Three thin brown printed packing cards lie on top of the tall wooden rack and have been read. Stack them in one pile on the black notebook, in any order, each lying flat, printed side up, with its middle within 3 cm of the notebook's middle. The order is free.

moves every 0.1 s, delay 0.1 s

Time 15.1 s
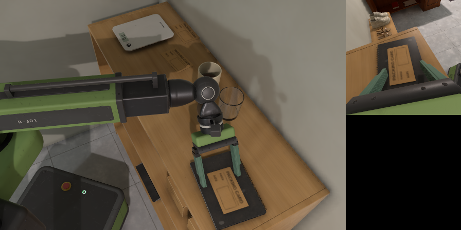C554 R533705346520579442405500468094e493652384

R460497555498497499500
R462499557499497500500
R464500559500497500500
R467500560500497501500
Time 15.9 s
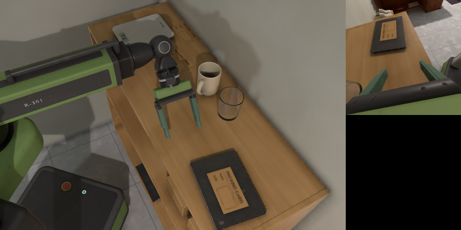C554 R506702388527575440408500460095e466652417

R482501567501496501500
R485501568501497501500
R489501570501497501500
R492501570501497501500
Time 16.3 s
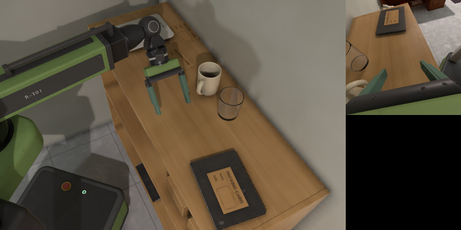C554 R499702412529575441410500455097e459652436

R496501570501496500500
R499501571501496500500
R503502571501496501500
R506502571502497501500
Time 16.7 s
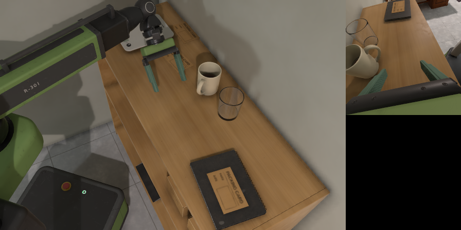C554 R497702436532575442413500452097e458652457

R509504570503497502500
R510506569504497502500
R512510564505496503500
R513512556507497504500
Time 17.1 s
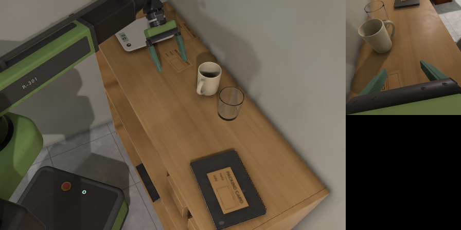C554 R499703461533577445414500448097e461652479

R510513538508498505500
R506512520508499505500
R502509507506499503500
hold
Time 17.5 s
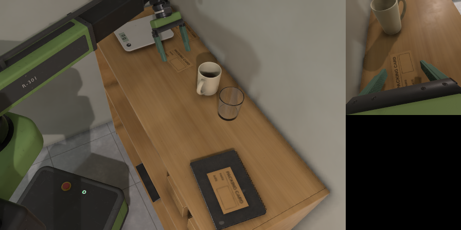C554 R503707477530583453416499446097e467652489

hold
hold
hold
R501503500502500501493
R501506499504500503500
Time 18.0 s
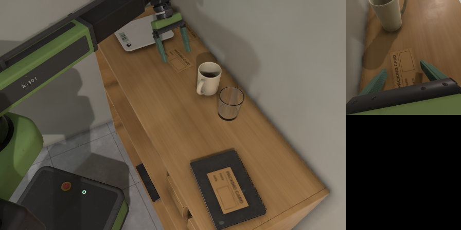C554 R503709477529585456416500446097e468652488

R501507499505500503500
R501506499504500503500
R500504500503500502500
R500503500
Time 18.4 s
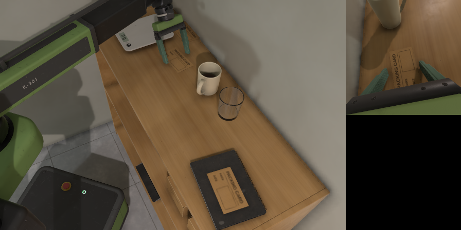C554 R503711477526588460416500446090e469652485

R500502500501500501500
R500501500501500501483
hold
hold
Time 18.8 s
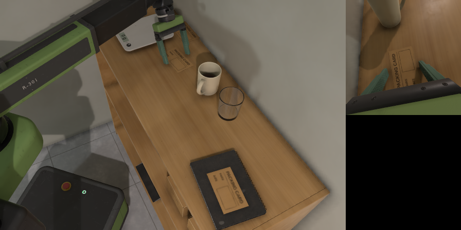C554 R503711477525589461416500446083e470652484

R500501499500500500496
hold
hold
R500497499497500498500
R499492497493500496500
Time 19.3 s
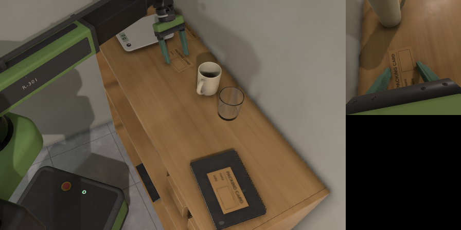C554 R503711477525589462416500446075e470652484

R496485488489500493500
R493480475487501492500
R490480458488502492500
R488483446490503494500
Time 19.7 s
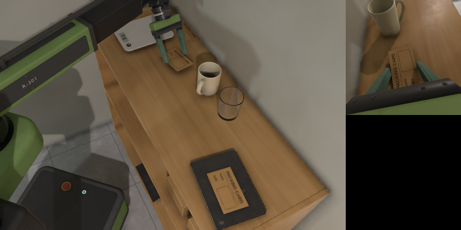C554 R502706471532581451416500446075e466652485

R488487437492503495500
R490490434494504497500
R493494434496504498500
R496496434498504499500
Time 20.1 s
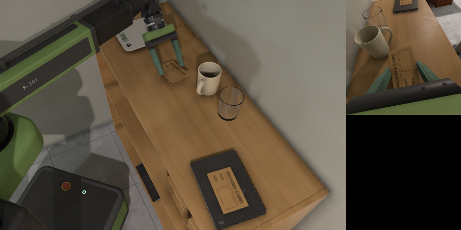C554 R498702449534575443414500449075e459652471

R499498434499504500500
R501499434
R504499434500504500500
R507499435500504500500
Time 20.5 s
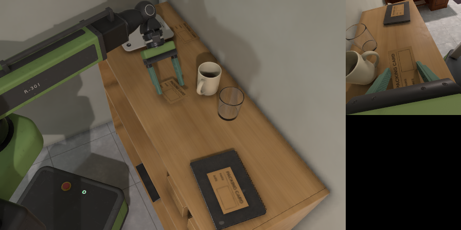C554 R497702426532574441412500453075e458652451

R511499436500504500500
R514499436500503500500
R517499437500503500500
R520499437500504500500
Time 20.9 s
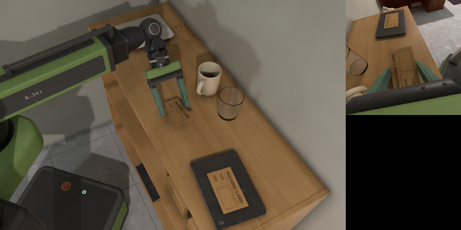C554 R501702402529574440410500457075e460652431

R523498438499504500500
R526498440499504500500
R529498441
R532499442500503499500
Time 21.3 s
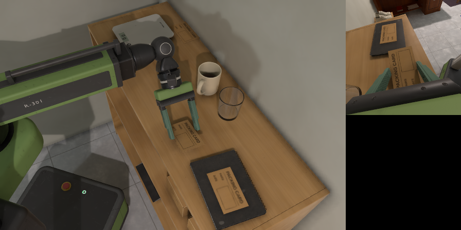C554 R509702380525574438408500461075e468652414

R534499444500503499500
R536499445500504499500
R539498447499503500500
R541499449500503500500
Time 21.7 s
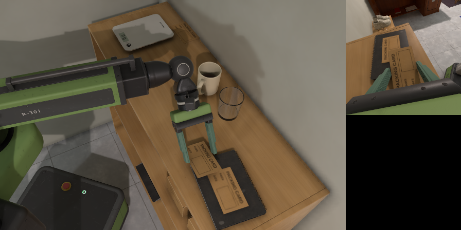C554 R521702360523574437406500465075e479652398

R540500454500503500500
R536502460502502500500
R526507472505501501500
R516512484508501502500
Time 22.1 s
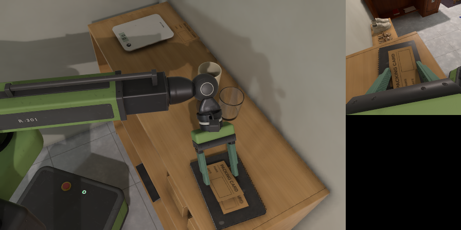C554 R534702344520575437405500469075e494652384

R508512493509500503500
R503510498507500502500
R501506500504500501500
hold
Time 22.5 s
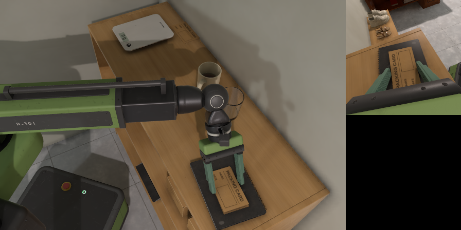C554 R537706341518581445405500469075e500652376

hold
hold
R500500500500500500519
hold
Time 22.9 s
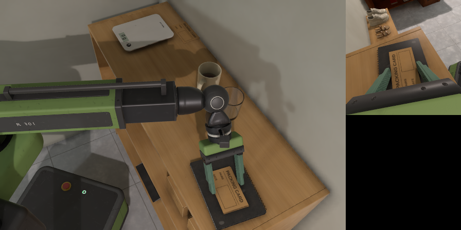C554 R537707341518582445405500469075e500652376

hold
hold
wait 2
R495496506497500499500
R489492513495500499500
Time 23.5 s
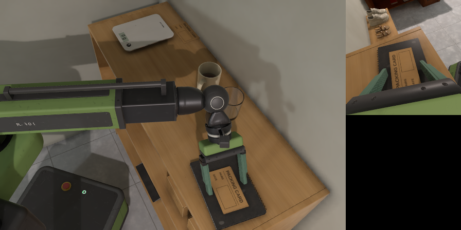C554 R537707341518582445405500469094e500652376

R479490527494499498500
R470491538495499498500
R463493547496498499500
R460495552497498499494
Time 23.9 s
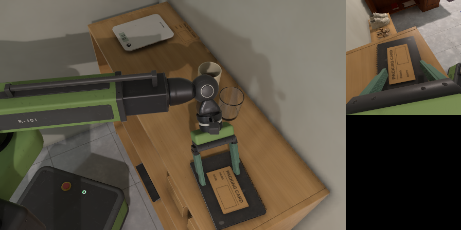C554 R531704349520578440405500468094e492652385

R460497555
R460499556500499500488
R462500558500499501500
R464501559500499501491
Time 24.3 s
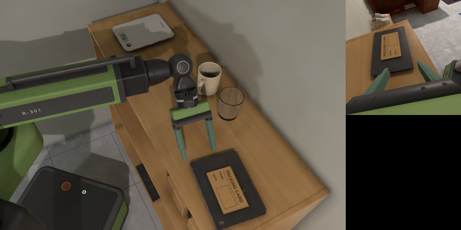C554 R517703368523576439406501466080e478652402

R466501560501499501500
R468501561501498501491
R470501563
R473501564501498501491
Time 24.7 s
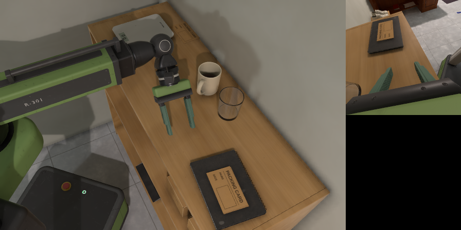C554 R506703386523576439406500465064e466652418

R476501566
R479501566501499501491
R484501568501499500500
R488501569501498500491
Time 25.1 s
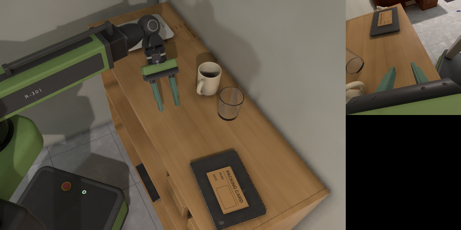C554 R495703412525576439407500462044e459652437

R494500570501497498500
R499500571502496496491
R506499571504496493500
R512499571505495491494
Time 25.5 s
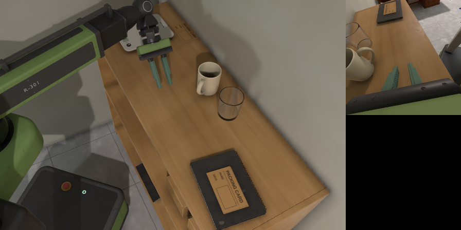C554 R492702436529575441409503459026e455652458

R520499570507493488500
R526499569509492487500
R532500568512491486500
R535499567515490486500
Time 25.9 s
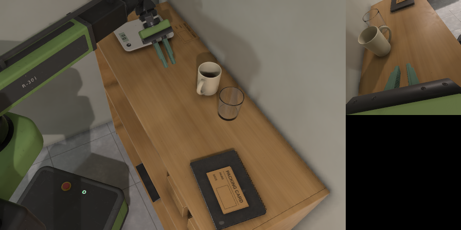C554 R498702461543574448413518454020e454652476

R536501567518490488500
R535504567520490491500
R531508569522490496500
R524510570522490500500
